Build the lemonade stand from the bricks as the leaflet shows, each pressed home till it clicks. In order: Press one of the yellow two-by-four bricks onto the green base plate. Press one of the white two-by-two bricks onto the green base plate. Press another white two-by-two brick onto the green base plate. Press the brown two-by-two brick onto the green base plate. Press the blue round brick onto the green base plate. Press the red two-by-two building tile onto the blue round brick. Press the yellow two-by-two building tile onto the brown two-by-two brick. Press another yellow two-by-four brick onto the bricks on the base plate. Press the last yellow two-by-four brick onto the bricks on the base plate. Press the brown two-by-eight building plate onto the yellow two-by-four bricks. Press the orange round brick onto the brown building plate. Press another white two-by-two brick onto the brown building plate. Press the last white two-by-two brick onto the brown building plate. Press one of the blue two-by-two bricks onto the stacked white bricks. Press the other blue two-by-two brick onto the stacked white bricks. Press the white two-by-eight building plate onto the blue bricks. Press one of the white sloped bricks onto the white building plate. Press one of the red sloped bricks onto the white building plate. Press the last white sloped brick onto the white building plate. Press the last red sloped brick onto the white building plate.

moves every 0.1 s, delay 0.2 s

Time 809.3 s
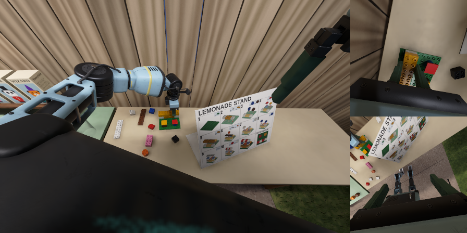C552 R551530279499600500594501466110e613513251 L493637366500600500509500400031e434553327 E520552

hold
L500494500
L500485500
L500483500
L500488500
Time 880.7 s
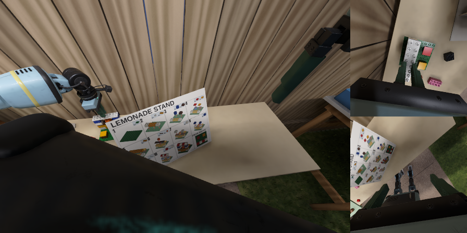C552 R551530279499600500594501466110e613513250 L400618347499600500523500403014e361544284 E520552

L500507500
L500508500
L500511500
L500514500
L500517499
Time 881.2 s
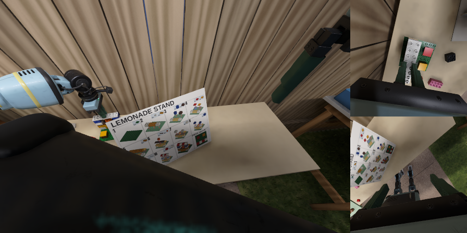C552 R551530279499600500594501466110e613513251 L400620347499600501523501403014e361545285 E520552

L500516499
hold
L500513499
L500509499
L500505499
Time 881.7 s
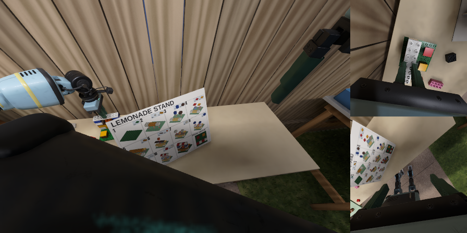C552 R551531279499600500594501466110e613513251 L400621348499600501523501403014e361545286 E520552

L500502499
L500501499
hold
hold
hold
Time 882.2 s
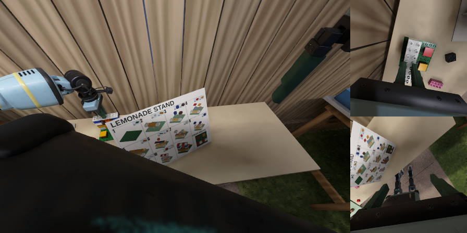C552 R551530279499600500594501466110e613513250 L400621347499600500523500403014e361545284 E520552

L508494502500501500500
L518489504500501500540
L532491507500502500540e511503518
L543497509500503500540
L549499512500503500540
L550503511500503500539
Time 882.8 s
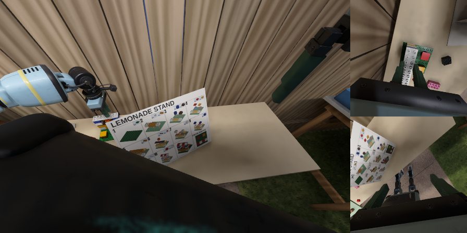C552 R551530279500600500594501466110e613513250 L405618348499600500522501402023e363546288 E520552

L548510510500504500500
L546518510500504500500
L545524509500503500500
L543526509500503500500
L539525509500503500500
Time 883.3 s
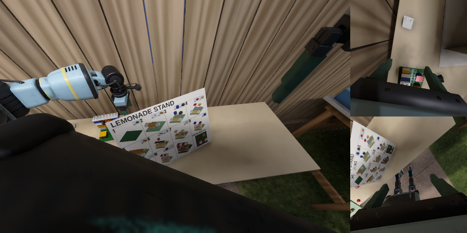C552 R551530279500600500594501466110e613512250 L434622354499600500514500401084e378553305 E520552

L537523508500503500500
L529518506501503500500
L521513504501503499500e518505508
L510507502
L503502501500501500500
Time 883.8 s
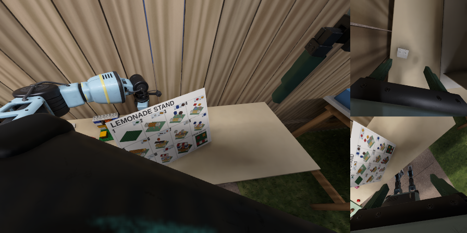C552 R551530279500600500594501466110e613512250 L455634359499600500509500400084e395562314 E520552

hold
hold
L500509500500499500500
L501519500500498500500
L500520500500498500500
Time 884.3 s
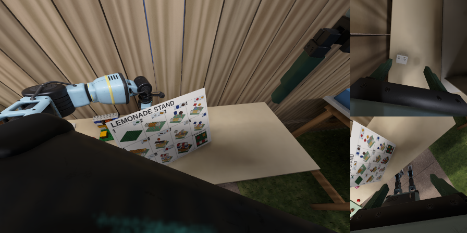C552 R551531279499600500594501466110e613513250 L457636359499600500507500400084e398563316 E520552

L500514500
L500507500
hold
hold
L500500500500500500460
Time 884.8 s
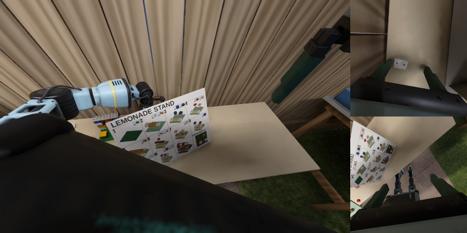C552 R551531279499600500594501466110e613513250 L458644359499600500509500400084e400566315 E520552

L500500500500500500460
L500500500500500500460
L500500500500500500460
L500500500500500500460
L500500500500500500466
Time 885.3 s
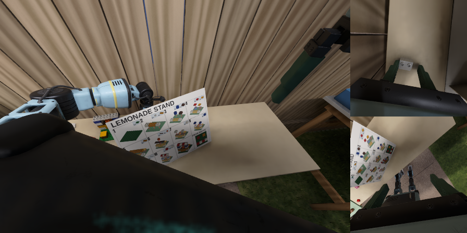C552 R551531279499600500594501466110e613513250 L458644360499600500509500400041e400566316 E520552

hold
hold
L498490498500502500500
L495479495500506500500
L485473489500515500500
L474473482500524500500
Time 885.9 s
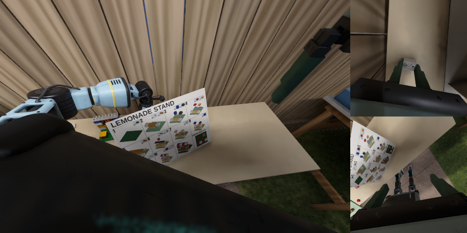C552 R551531279499600500594501466110e613513250 L457641359499600501507501400031e399565315 E520552

L466474482500528500500
L462474486499529500500
L460473490499529500500
L459474493499528500500
L458475497499528500500
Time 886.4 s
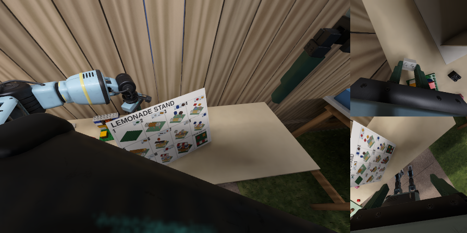C552 R551531279499600500594501466110e613513250 L441626351500600501461501408031e382556308 E520552

L457478500500528500500
L455486500500528500500
L454492499500529501500
L460497497500529501500
L469501496500527500500
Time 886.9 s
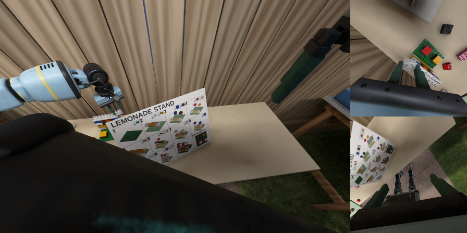C552 R551531279499600500594501466110e613513250 L417615350500600501419500441031e368547294 E520552

L480505496499520500500
L488508498499513501500
L495506499500507501500
hold
hold
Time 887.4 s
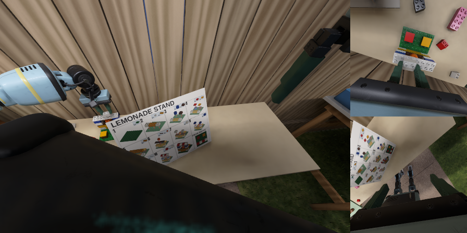C552 R551531279499600500594501466110e613513251 L405617348499600500403499474031e362545287 E520552

hold
L500503500501501500500
L500505500
L500504500
L500502500
L500502500
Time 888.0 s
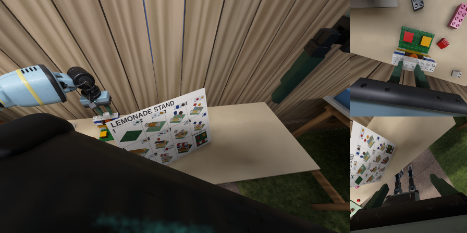C552 R551531279499600500594501466110e613513250 L404618348499600501403499477031e362545286 E520552

L500503500
L500504500
L500506500
L500508500
L500509500
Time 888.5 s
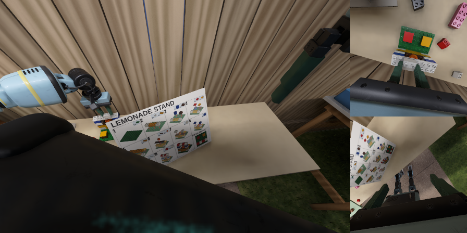C552 R551531279499600500594501466110e613513251 L404619348499600501403499477031e362545287 E520552

L500508500
hold
L500502500
L500497500
L500496500
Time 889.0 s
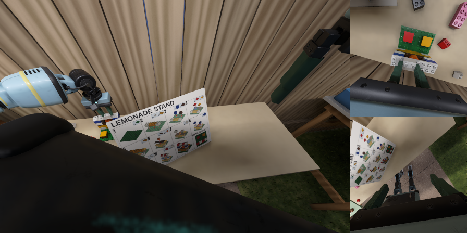C552 R551531279499600500594501466110e613513251 L404620348499600501403499477031e362545287 E520552

L500496500
hold
hold
hold
L500502500
L500504500500500500512
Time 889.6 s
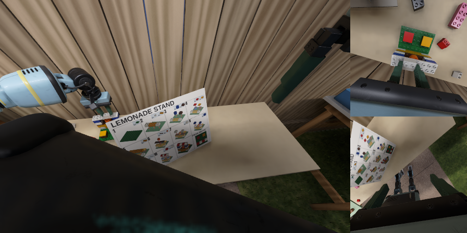C552 R551530279499600500594501466110e613513250 L404619348499600501403499477031e362545286 E520552

hold
L500501500
hold
L500499499500500500507
L497487496
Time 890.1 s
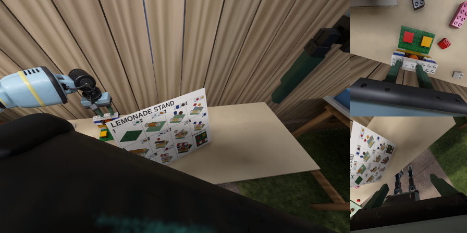C552 R551531279499600500594501466110e613513250 L404620348499600501403499477043e362545287 E520552

L493477491500498500500
L484482477500495500500
L475494464500492500500
L470504458500491499500e483485458
L470510458499491499500e486486457
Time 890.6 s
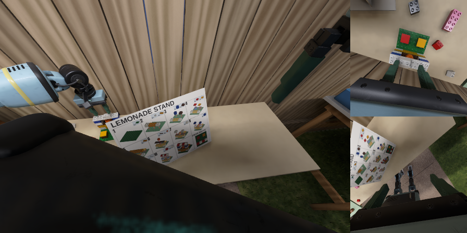C552 R551531279499600500594501466110e613513250 L400613343499600501404499474050e359542280 E520552

L470512458499490500500e489486457
L470513457499490500500
L470513457500491500500
L469512458500491500500
L469512458500491500500e500486460
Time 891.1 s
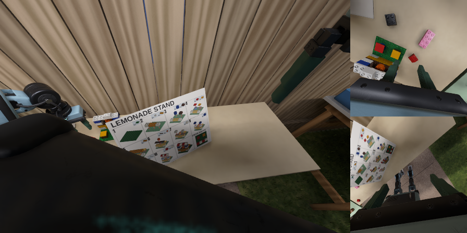C552 R551531279499600500594501466110e613513250 L384618319499600501410499457050e352533257 E520552

L470513458500491500500e502488462
L470513457500490500500e504487464
L470513457499491500500e506488468
L469512458499491500500e507490470
L470512459500491500500e507492472
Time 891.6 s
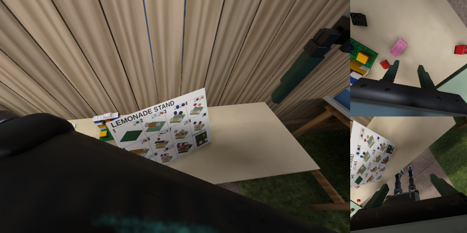C552 R551531279499600500594501466110e613513250 L369624299499600501418500443050e352525236 E520552

L470512458500491500500e507493473
L470513458500490500500e507496476
L472512461500490500500
L475511464499491500500e505492492
L480508471499491500500e503492499
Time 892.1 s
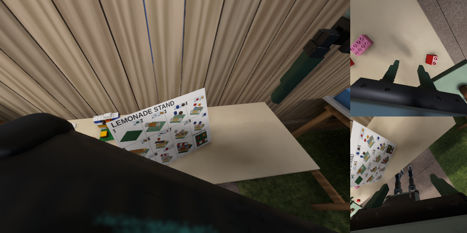C552 R551531279499600500594501466110e613513251 L351632273499600500430500428050e356521220 E520552

L485506480500491500500e502494501
L492503489e501496501
hold
hold
hold
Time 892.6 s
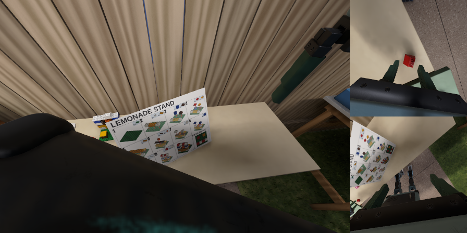C552 R551530279499600500594501466110e613513250 L341635259500600500442500419050e358518218 E520552

L500511501
L500522501
L500522501
L500516501
L500510500e497508504
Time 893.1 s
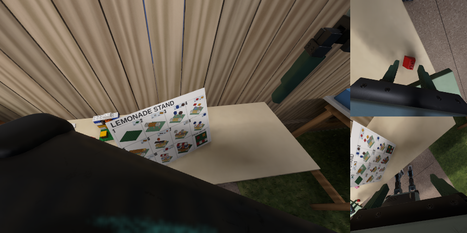C552 R551530279499600500594501466110e613513250 L341640259499600500442500419050e356521221 E520552

L500506500e498506501
L500503500e499503500
hold
hold
L500501500500500500460
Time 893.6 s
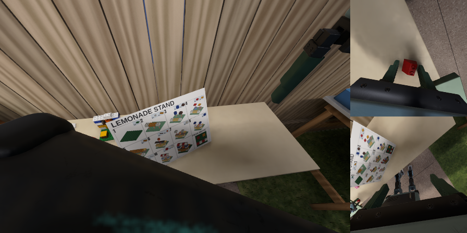C552 R551531279499600500594501466110e613513251 L341646259499600500442500419049e354525223 E520552

L500501500500500500460
L500501500500500500460
L499501500500500500467
hold
L500501500
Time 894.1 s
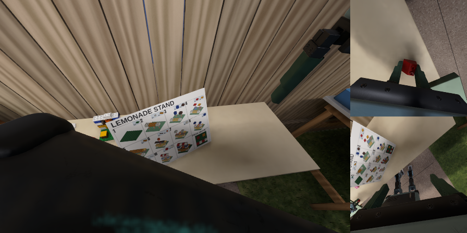C552 R551531279499600500594501466110e613513251 L341646259499600500442500419031e354524223 E520552

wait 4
L502490504500499500500
L506480509500497500500
L514478522500494500500e502488503
L522482535500491500500e499494512
L527485542499489500500e496499518
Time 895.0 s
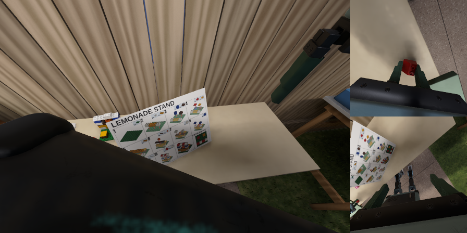C552 R551531279500600500594501466110e613513251 L342643261499600500443500418031e355521223 E520552

L528485544500488500500e495503519
L527485544500489500500e495505520
L528485543500489500500e495508522
L528486543500488500500e495510523
L528485544501488499500e495511524
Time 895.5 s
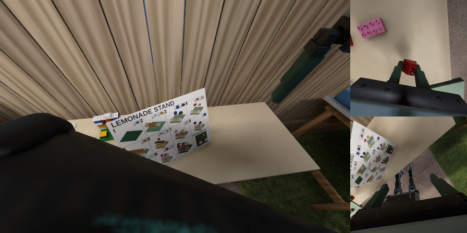C552 R551531279500600500594501466110e613513250 L355633281499600500459499409031e353521231 E520552

L528485544500489499500e496513528
L527485544500489500500e497514531
L527486544500489500500e499515533
L528486544501489500500e501516535
L528486543500489500500e503517537
